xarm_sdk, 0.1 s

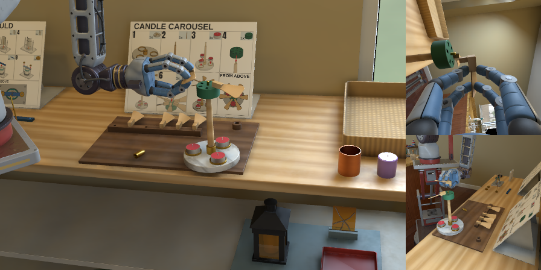R 645 9 265, 71 -70 4, -9 -4 100, 10, tips 18 -13 146, 18 13 147, -18 7 146, -18 -8 146. Base. Camera 59 -1078 731, 44 77 -45, 85 -52 -7
arm.set_servo_cartesian([644.8, 8.9, 265.4, 87.6, -5.2, 45.9])
arm.set_gripper_position(67)
arm.move_thumb(18.4, -13.4, 146.1)
arm.move_index(18.4, 12.5, 146.9)
arm.move_middle(-18.4, 7.4, 146.3)
arm.move_ring(-18.4, -7.9, 146.5)
base.move(0.0, 0.0, 0.0)

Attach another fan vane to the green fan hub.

arm.set_servo_cartesian([655.4, -14.4, 256.3, 84.9, -5.6, 42.8])
arm.set_gripper_position(0)
arm.move_thumb(18.4, -8.2, 144.1)
arm.move_index(18.4, 2.7, 143.2)
arm.move_middle(-18.4, 1.1, 143.9)
arm.move_ring(-18.4, -0.1, 143.0)
